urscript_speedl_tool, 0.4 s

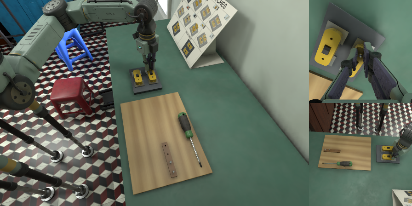R -36 496 574, 0 100 -1, 72 1 70, 12. Camera 552, -2 81 59, 100 2 0

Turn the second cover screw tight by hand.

speedl(in_tool([-0.001, -0.002, 0.000, -0.01, 0.02, -0.17]), a=5)
rq_move(255)
